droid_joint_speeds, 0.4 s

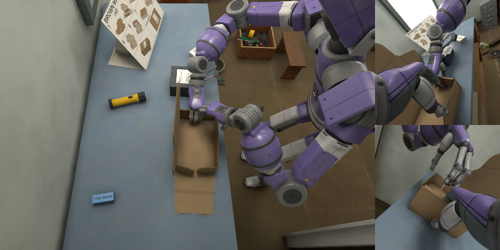R joints 90 36 -87 90 111 -37 -56, 484 18 24, 2 28 -96, 6 96 28, 5, tips 15 33 124, 21 53 126, 4 54 125, -12 55 122. L joints 51 33 -25 131 50 -89 3, 426 80 113, 5 -4 -100, -66 75 -6, 69, tips 15 -5 125, 21 -89 126, 4 -89 125, -13 -90 121. Torso joints 426. Base. Camera 576 529 948, -4 -46 -89, -100 3 4

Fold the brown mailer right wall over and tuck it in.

[0.00, 0.00, 0.00, 0.00, 0.00, 0.00, 0.00, 1.00, 0.000, 0.000, 0.000, 0.000, 0.000, 0.000, 0.000, 0.000, 0.000, 0.000, 0.000, 0.000, -0.12, -0.26, -0.33, 0.30, -0.78, -0.25, 0.63, 0.28, 0.000, 0.000, 0.000, 0.000, 0.000, 0.000, 0.000, 0.000, 0.000, 0.000, 0.000, 0.000, 0.000, 0.000, 0.000, 0.000]
